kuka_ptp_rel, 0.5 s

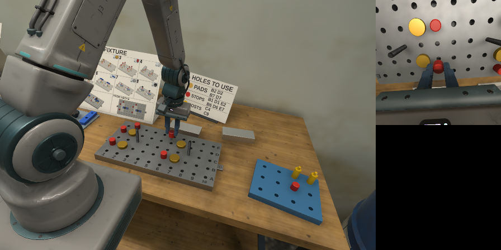R joints 16 33 0 125 1 22 -17, 451 -114 86, 0 0 -100, 1 100 0, 22. Torso joints 591. Base. Camera -131 -283 552, 80 15 -58, 25 -96 9

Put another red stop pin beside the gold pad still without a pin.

PTP_REL {A1 -0.17, A2 1.49, A3 0.03, A4 -0.03, A5 0.02, A6 -1.47, A7 0.17}
GRIP(11.7)
